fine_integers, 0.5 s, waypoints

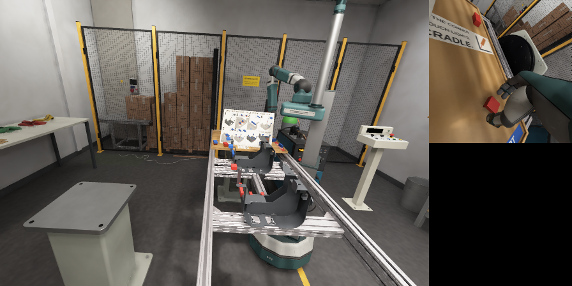R 373 -222 44, -6 -13 -99, 90 -43 0, 48, tips 15 15 124, 21 78 126, 4 78 126. Base. Camera -134 1434 517, 50 -80 -34, -84 -54 5
37289,-22213,4431,25829,16370,-1923,4758,1497,1545,12437,2112,7798,12553,367,7807,12570,0,0,0

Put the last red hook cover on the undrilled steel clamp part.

37264,-22190,3153,25814,16387,-1898,4808,1510,1496,12510,2108,7819,12554,371,7830,12575,28,0,-6
